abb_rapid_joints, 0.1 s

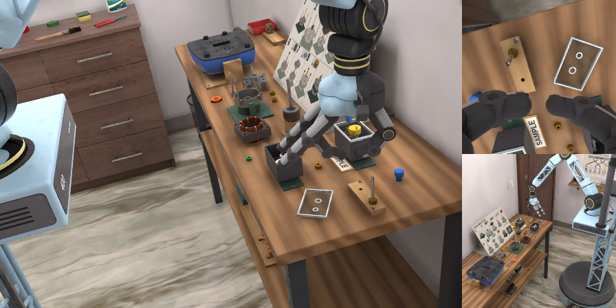R joints 25 43 31 109 -31 40 -138, 673 -11 110, -5 2 -100, -95 31 6, 14, tips 0 -20 158, 30 124 157, 0 17 160, -30 124 157. Torso joints 566. Camera 345 -730 615, 12 85 -51, 96 -24 -16
MoveAbsJ [25.3,42.6,31.0,109.1,-31.1,40.2,-137.7], vmax, fine, tool0;
g_MoveTo 13.9;
Set_thumb [0.0,-19.9,157.7];
Set_index [30.3,124.4,157.3];
Set_middle [0.0,17.3,160.4];
Set_ring [-30.3,124.4,157.3];
Set_torso [566.1];

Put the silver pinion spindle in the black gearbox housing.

MoveAbsJ [27.1,44.7,30.9,105.5,-30.6,42.3,-139.8], vmax, fine, tool0;
g_MoveTo 14.0;
Set_thumb [0.0,-20.5,157.7];
Set_index [30.3,124.5,157.5];
Set_middle [0.0,17.4,160.3];
Set_ring [-30.3,124.5,157.5];
